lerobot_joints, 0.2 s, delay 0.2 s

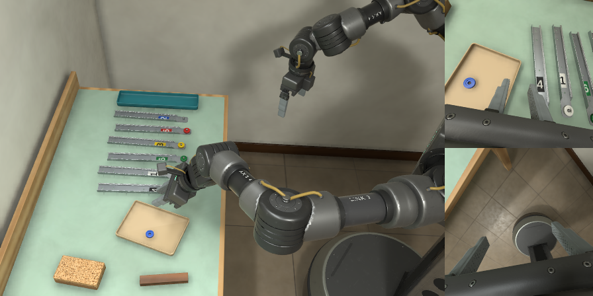R joints 130 -18 -127 74 -49 50 -172, 521 82 173, 0 0 -100, 0 -100 0, 110. L joints 105 57 -118 89 -52 -24 -37, 661 529 55, 58 27 -77, 43 -90 0, 33. Torso joints 630. Camera 159 1002 1050, 36 -55 -75, -80 -59 5
{"right_j1.pos": 130.1, "right_j2.pos": -18.3, "right_j3.pos": -127.3, "right_j4.pos": 73.7, "right_j5.pos": -48.6, "right_j6.pos": 49.7, "right_j7.pos": -172.0, "right_grip.pos": 100, "left_j1.pos": 104.9, "left_j2.pos": 56.5, "left_j3.pos": -117.6, "left_j4.pos": 88.5, "left_j5.pos": -52.4, "left_j6.pos": -24.3, "left_j7.pos": -36.6, "left_grip.pos": 30, "t1.pos": 629.9}

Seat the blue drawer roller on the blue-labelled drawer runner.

{"right_j1.pos": 130.1, "right_j2.pos": -18.4, "right_j3.pos": -127.4, "right_j4.pos": 73.6, "right_j5.pos": -48.6, "right_j6.pos": 49.7, "right_j7.pos": -172.0, "right_grip.pos": 100, "left_j1.pos": 105.3, "left_j2.pos": 66.1, "left_j3.pos": -120.4, "left_j4.pos": 91.7, "left_j5.pos": -46.0, "left_j6.pos": -31.2, "left_j7.pos": -40.0, "left_grip.pos": 30, "t1.pos": 629.9}
